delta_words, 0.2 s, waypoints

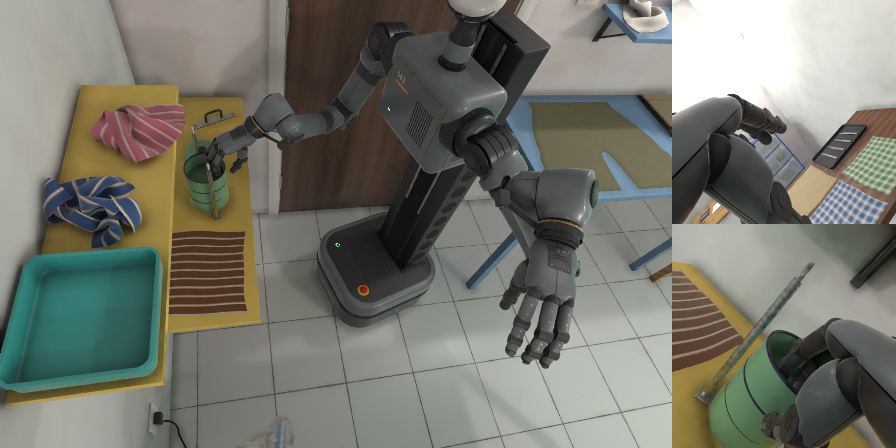R -187 898 769, -25 96 -13, -85 -28 -44, 26, tips 17 24 123, 25 68 124, 6 64 124, -15 69 120. L 348 557 223, -16 86 -48, 27 50 82, 96, tips 17 13 122, 29 -106 123, 6 -107 125, -18 -107 121. Base. Camera 1026, 11 82 56, 99 -14 0

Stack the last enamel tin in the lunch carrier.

R right 0 open 12t500496500i500506500m500509500r500505500 L right 0 B500500500
